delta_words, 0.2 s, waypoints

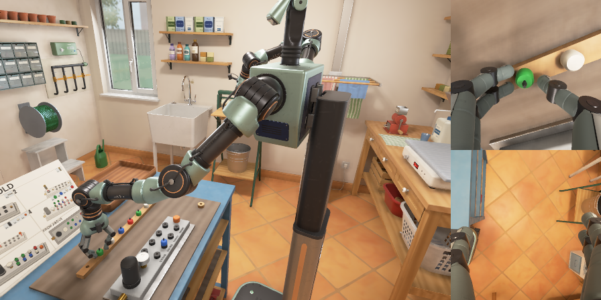R 63 302 1421, -29 90 33, 15 -29 94, 126, tips 0 -75 146, 12 74 147, -12 74 147. L -428 701 710, 0 100 0, 68 0 74, 27, tips 0 22 145, 12 -22 146, -12 -22 146. Base. Camera 745, 1 39 92, 100 -3 0

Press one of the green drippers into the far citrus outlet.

R right 0 tipaway 0 L down 4 tipaway 0 close 6t500496499i500504499m500504499 B500500500
